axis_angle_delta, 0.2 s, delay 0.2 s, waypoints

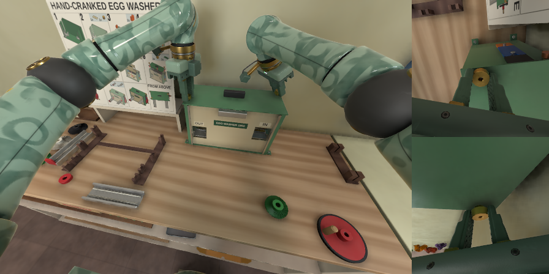R 713 -155 223, 30 -51 -81, 86 51 0, 24. L 617 159 221, 0 0 -100, 94 -34 0, 24. Base. Head 11 45. Camera 199 15 455, 69 13 -71, 19 -98 0

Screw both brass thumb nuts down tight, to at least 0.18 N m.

right position: 0.0 0.1 0.1; rotation: -0.24 -0.97 0.00 0.2; gripper: 3.5
left position: 0.1 0.1 0.0; rotation: -0.03 -0.16 0.99 0.3; gripper: 3.7
base: 0.0 0.0 0.0
